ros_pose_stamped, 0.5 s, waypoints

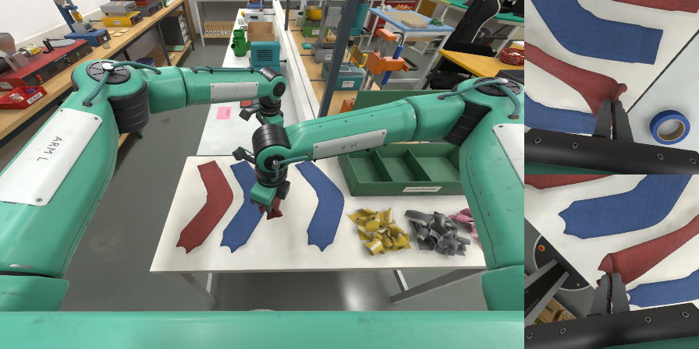R 428 -19 167, 0 0 -100, 89 -45 0, 4. L 700 -24 166, 0 0 -100, 90 43 1, 4. Base. Head 0 49. Camera 135 -1 632, 66 0 -75, 0 -100 0
right_pose: {position: {x: 0.4276, y: -0.0194, z: 0.1667}, orientation: {x: 0.852, y: 0.523, z: 0.001, w: 0.001}}
right_gripper: {position: 0.0040}
left_pose: {position: {x: 0.6997, y: -0.0240, z: 0.1661}, orientation: {x: 0.532, y: 0.847, z: 0.002, w: 0.001}}
left_gripper: {position: 0.0038}
base: {forward: 0.0000, left: 0.0000, turn_left: 0.000}
head: {pan: -0.001, tilt: 0.849}

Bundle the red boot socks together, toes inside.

right_pose: {position: {x: 0.4232, y: 0.1494, z: 0.1611}, orientation: {x: 0.852, y: 0.523, z: 0.001, w: 0.000}}
right_gripper: {position: 0.0062}
left_pose: {position: {x: 0.6966, y: 0.1450, z: 0.1609}, orientation: {x: 0.532, y: 0.847, z: 0.002, w: 0.001}}
left_gripper: {position: 0.0060}
base: {forward: 0.0000, left: 0.0001, turn_left: 0.000}
